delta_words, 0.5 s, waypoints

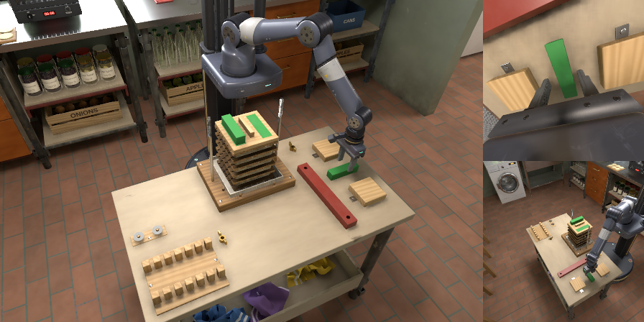R 424 995 1008, 0 100 0, -42 0 91, 54. Base. Camera 1055, 1 70 71, 100 -1 0

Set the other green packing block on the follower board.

R left 1 down 36 B500500500
